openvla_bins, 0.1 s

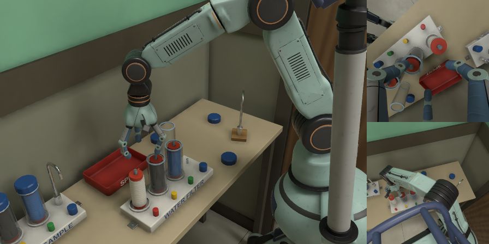R -123 74 993, -3 86 51, -97 -14 19, 79, tips 0 -48 147, 41 24 147, -41 24 147. Base. Camera 1619, -2 -84 -54

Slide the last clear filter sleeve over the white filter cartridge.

133 117 143 128 127 126 144 128 128 128 128 128 128 128 128 128 128 128 128
